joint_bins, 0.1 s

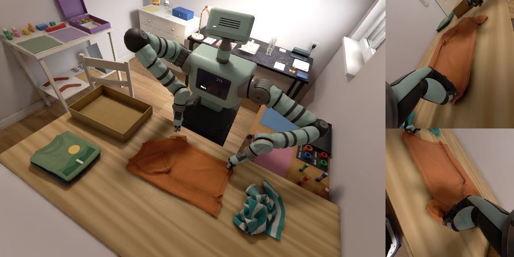R joints 124 41 -119 142 68 -61 137, 310 -57 54, -18 -6 -98, 92 34 -19, 0, tips 12 38 103, 18 45 105, 3 43 105. L joints 2 82 -10 136 84 -58 26, 349 275 30, 0 0 -100, -77 64 0, 0, tips 13 -38 102, 17 -44 104, 4 -46 104. Torso joints 266. Base. Camera 873 245 794, -62 -24 -75, -49 86 12

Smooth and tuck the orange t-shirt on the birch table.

126 130 128 130 121 129 124 0 128 128 128 128 128 128 128 128 128 128 128 128 128 128 128 128 0 128 128 128 128 128 128 128 128 128 128 128 128 128
